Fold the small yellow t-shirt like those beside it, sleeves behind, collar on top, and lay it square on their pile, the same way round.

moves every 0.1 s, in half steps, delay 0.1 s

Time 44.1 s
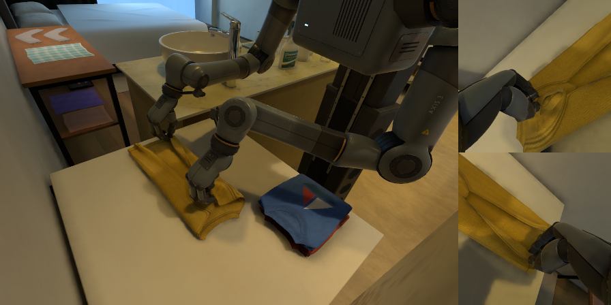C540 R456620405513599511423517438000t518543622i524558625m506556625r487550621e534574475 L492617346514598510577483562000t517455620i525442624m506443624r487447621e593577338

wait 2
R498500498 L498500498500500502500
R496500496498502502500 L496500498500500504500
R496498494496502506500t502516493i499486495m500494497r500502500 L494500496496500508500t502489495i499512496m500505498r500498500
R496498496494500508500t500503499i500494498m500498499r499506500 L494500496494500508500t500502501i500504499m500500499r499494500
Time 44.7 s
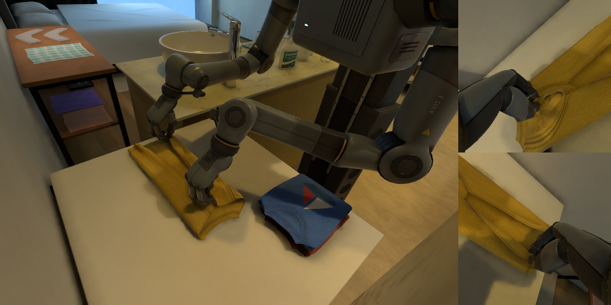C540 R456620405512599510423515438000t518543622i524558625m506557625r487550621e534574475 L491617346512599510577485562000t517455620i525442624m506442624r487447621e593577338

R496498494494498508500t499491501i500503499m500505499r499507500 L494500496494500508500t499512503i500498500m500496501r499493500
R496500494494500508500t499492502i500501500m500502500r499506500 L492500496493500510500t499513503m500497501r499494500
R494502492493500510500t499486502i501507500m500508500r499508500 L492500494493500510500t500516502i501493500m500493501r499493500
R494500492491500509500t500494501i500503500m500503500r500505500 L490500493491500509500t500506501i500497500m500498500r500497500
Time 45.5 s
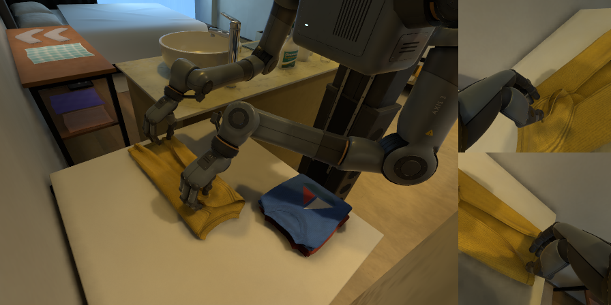C540 R453620401499600500422499437020t517529623i525565625m506565624r486565621e538575475 L487617342499600499578501563022t517472624i525434624m506434625r486434621e595577337

R487500485493500510500i500505500 L483500487493500510500
R489500485493500510500m500502500 L483500487493500510500
R487500485491500509500 L483500489491500509500r500499500
R487500485491500509500 L483500489494500508500
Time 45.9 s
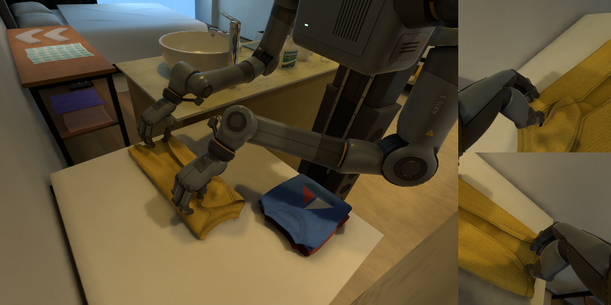C540 R450620397493600494422491438030t516524624i526570625m506570624r485570621e539575474 L483617339492600494578510562029t517476624i526430624m506430625r485430621e594576336

R487500487 L483500487496500506500
R487500487 L483500487
R487498485 L485500487
R491500487 L487500489
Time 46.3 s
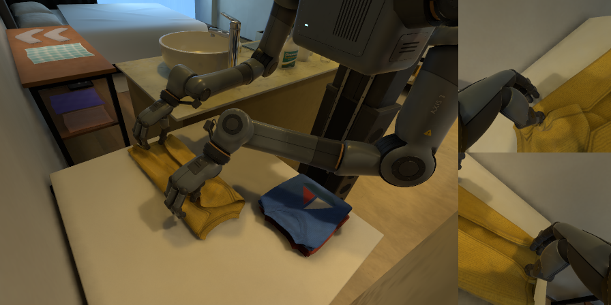C540 R447620394490599491423486438030t516523624i526570625m506570624r485570621e538576471 L479617337489599491577514562029t517476624i526430624m506430625r485430621e592576335

R492500492 L488498493
R494500492 L492500498
L496500498
hold
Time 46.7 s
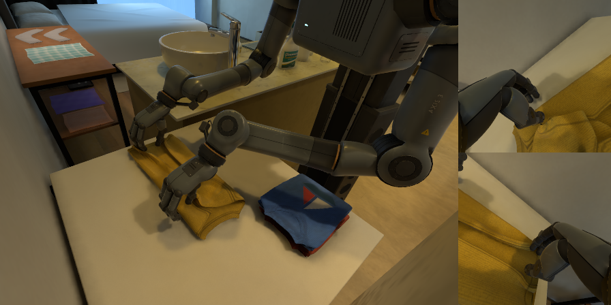C540 R445620392490599492423487438030t516523624i526570625m506570624r485570621e536576469 L477618335489599491577514562029t517476624i526430624m506430625r485430621e590576334

hold
hold
R502494502500498500500 L498494504500502498500
R502488502r500501500 L494488506502504498500t500501500i500499500m500499500r500499500e491496491
R502484504502494498500 L487480509502506498500
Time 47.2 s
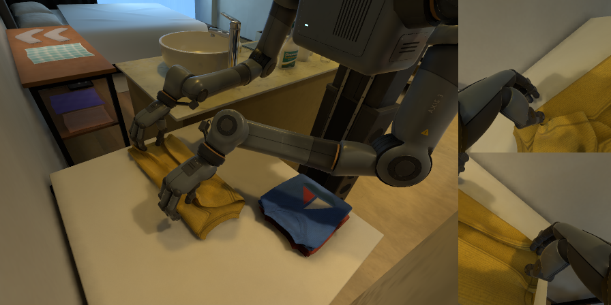C540 R445620392490599491423486437030t516523624i526570625m506570624r485570621e536576470 L476617336489599492578513561030t517476624i526430624m506430625r485430621e589576334

R504478504502492496500t500499500i500501500m500501500r500501500 L485476511502508496500t500502500i500498500m500498500r500499500
R506472506502490496500 L479470517502512496500
R506468508504488498500t500498500i500502500m500502500r500501500 L475466521502516496500t500502500r500499500
R505470510504488496500 L477470523502518494500
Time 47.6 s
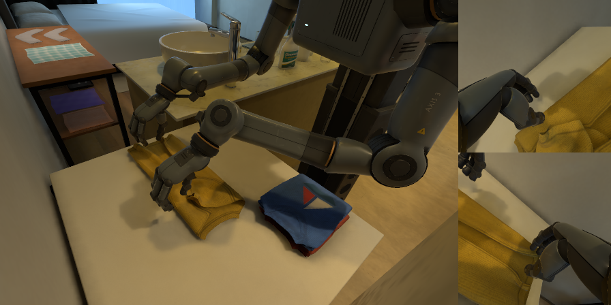C540 R446615393492599493427489432032t516523624i526571625m506571624r485571621e533574473 L472611339491599494583511555033t517478624i526428624m506428625r485428621e585575333

R507472510504484496500r500501500 L474476525502518494500i500499500m500499500r500499500
R508474508502480498500 L474480525502520496500
R508476508502476498500t500499500i500501500m500501500r500501500 L474480525502524498500t500501500m500499500r500499500
R507478510504474498500 L474480525502526498500
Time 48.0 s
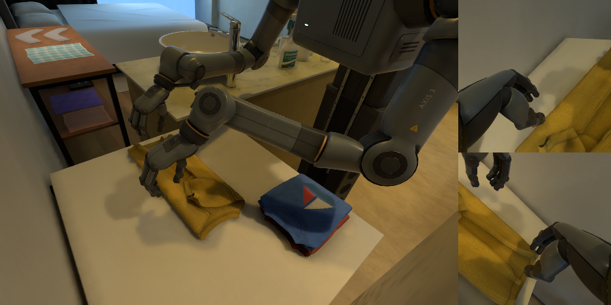C540 R448609395494600494436492423034t516521624i526572625m506572624r485572621e529571478 L467606344494600497590507543035t517479624i526427624m506427625r485427621e579573332

R509480511504474498500t500499500m500501500r500501500 L474484526502524496500t500501500i500499500m500499500r500499500
R509482511504474496500 L474486528500524496500
R507480510502474496500t500499500i500501500m500501500r500501500 L474484528500524496500t500501500m500499500r500499500
R507480512502474498500 L474486528502524496500
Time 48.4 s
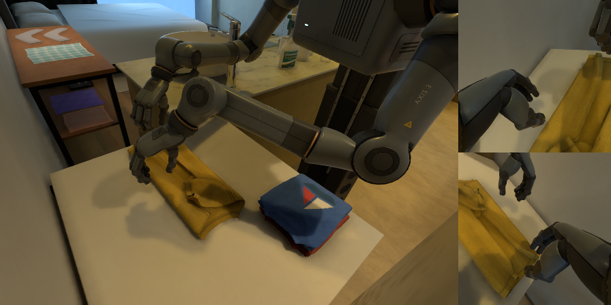C540 R450604398497600496453495412036t516521624i526573625m506573624r485573621e523567484 L462603350496600498597504525037t516480624i526426624m506426625r485426621e573571330

R509484513504474498500t501498500i500501500m500501500r500501500 L474488530502524498500t500501500i500499500m500499500r500499500
R500500500500500500500 L502500498500498500500
hold
hold
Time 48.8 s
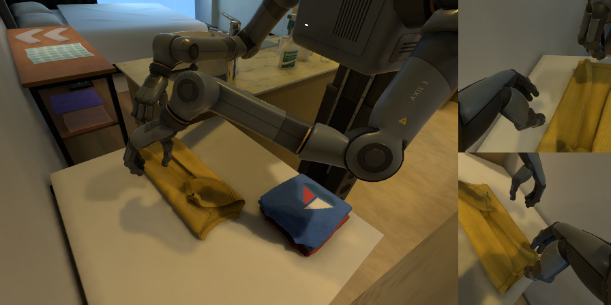C540 R450603398498600496459496409039t517519624i526574625m506574625r485574621e521564486 L460602352498600499598502519038t516480624i526426624m506425625r485425621e569569330

hold
hold
hold
Re513514485
Re528530464
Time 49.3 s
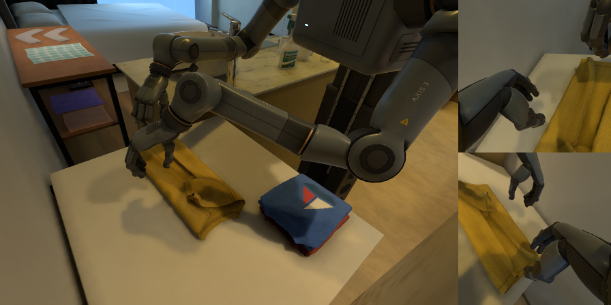C540 R450603398498600496459496409039t517519624i526574625m506574625r485574621e521564486 L460601352497600499598503519038t516480624i526426624m506425625r485425621e570569330

Re535538450
Re535536444 L500500500
R500500502e536532442
Re534526438
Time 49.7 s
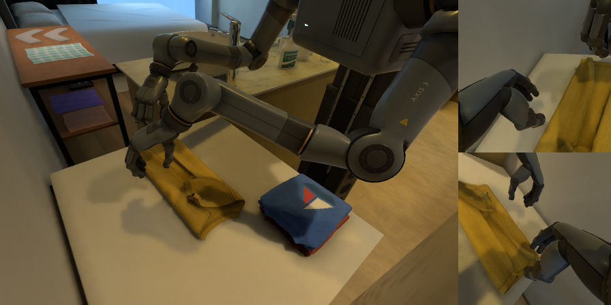C540 R450603398498600496459495409039t517519624i526574625m506574625r485575621e528572477 L460601352497600499598503519038t516480624i526426624m506425625r485425621e570569330

Re532522438
Re521514455
hold
R500500500
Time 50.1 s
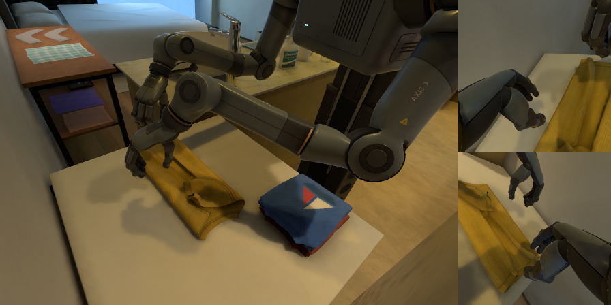C540 R450603398498600496459495409039t517519624i526574625m506574625r485575621e534576465 L460601352497600499598503519038t516480624i526426624m506425625r485425621e570569330

hold
hold
R502500500i500501500m500501500r500501500 L498500506500506500500t500501500r500499500
R504500500502496500500 L491500511500510500500
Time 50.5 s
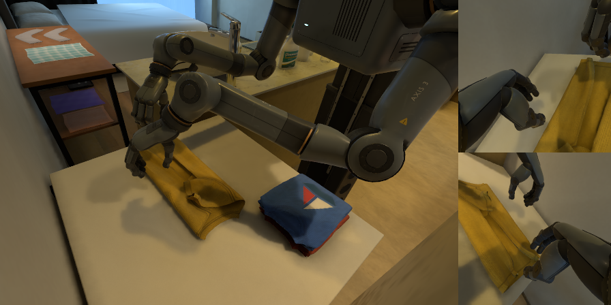C540 R450603399498600496459496409039t517519624i526574625m506575625r485575621e534576465 L460601352497600499598503519038t516480624i526426624m506425625r485425621e570569330

R506500502502492500500 L485500519500516500500
R504498504500490500500t500499500 L480500529500520500500i500499500m500499500
R504500506500490498500 L478500533500524500500
R506500506502490498500 L476500533500524500500
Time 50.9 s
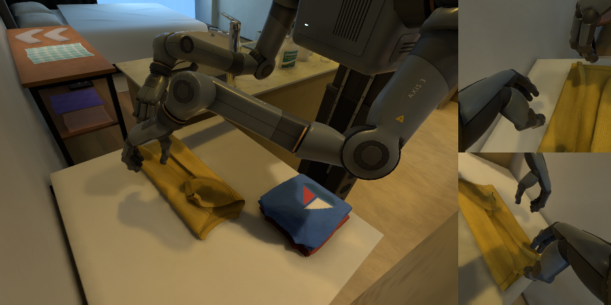C540 R451603399498600497464496407040t517518624i526575625m506575625r485575621e533576466 L456602357498600499600503506040t516481624i526425624m506425625r485425621e567568330

R508500506502490500500 L476498533502524500500
R508498504500490500500 L478498533502524500500t501501500e471478488
R506498504500490500500 L478500531500524500500e469476486
R506500504502490498500 L478500529500524500500e468478494
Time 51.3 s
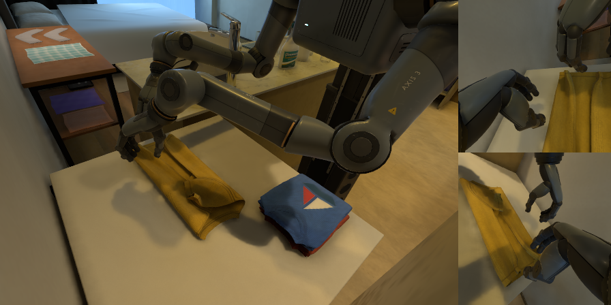C540 R453603401499600497471497404041t517518624i526575625m506575625r485575621e532575468 L451602364498600500599502488040t517482624i526425624m506424625r485425621e561564329

R506500506502490498500 L478500533502524498500e466476492
R506500506502490500500i500501500m500501500r500501500 L478500531502522500500r500499500e465470488
R504500504500492500500 L483500523500518500500e474476492
R504500502500494500500 L489498515500512500500e484486499
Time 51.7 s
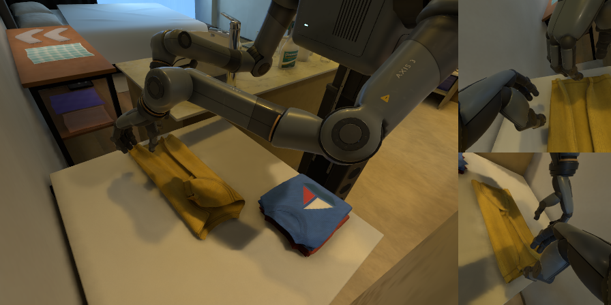C540 R454603402499600499479498402041t517518624i526576625m506576625r485576621e531575469 L447602371498600500596502471041t517482624i526425624m506424625r485424621e554559327

L496498508502506500500
hold
L502500500
hold
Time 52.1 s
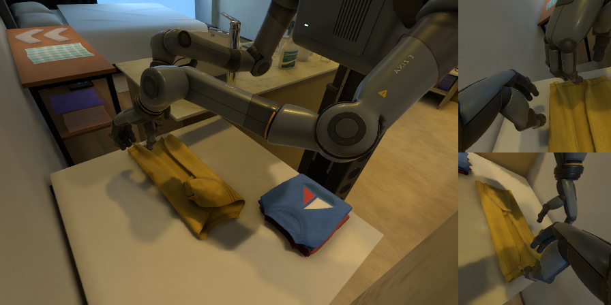C540 R454603402499600498480498402042t517518624i526576625m506576625r485576621e531575470 L446602372498600501594502467041t517482624i526425624m506424625r485424621e551557327

hold
L500500500
L498500502500502500500
R500498500500498500500 L496500506500504500500
R502498500500494498500 L491500513500508500500e484486501
R502500502500492498500 L487500521498514500500e474474496
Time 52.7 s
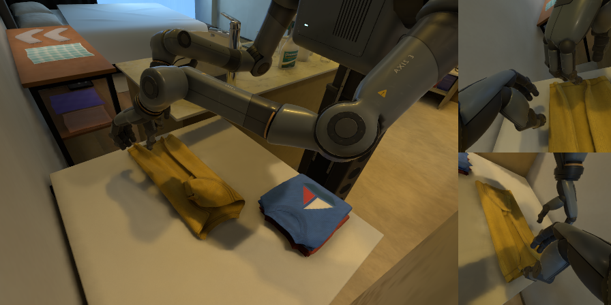C540 R454603402499600498482498402042t517518624i526576625m506576625r485576621e530574470 L445602373498600501594502465041t517482624i526425624m506424625r485424621e550556327

R502500504502492500500 L483500523498516500500e468468498
R504500504502490500500 L483500523500518498500
R506500502500490500500 L482500525500518500500
R504500502500490500500 L482500525500518500500
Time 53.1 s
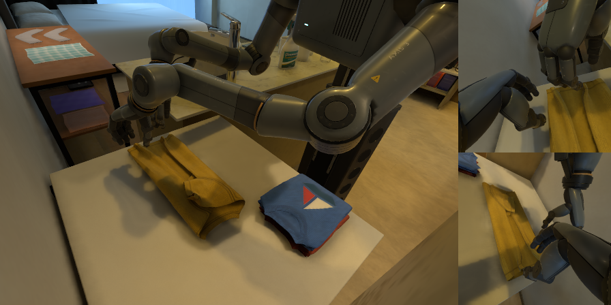C540 R455603403500600499488499401042t517518624i526576625m506576625r485576621e529574471 L442602378499600500588501453041t517482624i526425624m506424625r485424621e544550328

R504500502500490500500 L482500527500518500500
R502500502500490500500 L482498525500516500500
R504500502502490500500 L484500527500516500500
R504500504502492500500 L484500525500518500500
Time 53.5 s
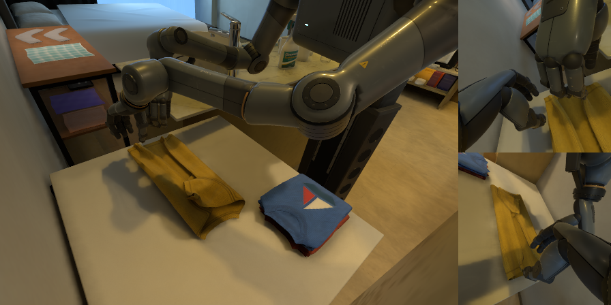C540 R456603403500600499495499400042t517518624i526576625m506576625r485576621e528573471 L438602383499600500583500444041t517482624i526425624m506424625r485424621e539547332

R504500502500492498500 L485500521500516500500
R502500502500494498500 L489500515500510500500
R500498500500496500500 L495500510500506500500
hold
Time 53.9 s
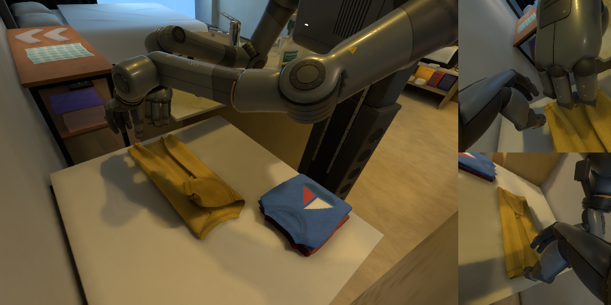C540 R456603404501600500501500400042t517518624i526576625m506576625r485576621e526572472 L435603388500600500576500435041t517482624i526425624m506424625r485424621e535543337

hold
hold
R500504500 L500506500
R500518500e502520498 L500518500e498516502
